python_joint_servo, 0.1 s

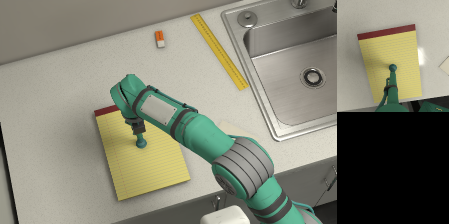R joints -58 16 27 76 -20 72 8, 361 488 28, 0 0 -100, 51 -86 0, 0. Torso joints 533. Camera -244 202 1559, 42 14 -90, 24 -97 -3
arm.servo_j([-1.019, 0.284, 0.466, 1.322, -0.354, 1.263, 0.136])
arm.gripper.move(0.000)
torso.move(0.533)

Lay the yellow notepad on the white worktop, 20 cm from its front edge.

arm.servo_j([-1.017, 0.286, 0.464, 1.318, -0.355, 1.266, 0.134])
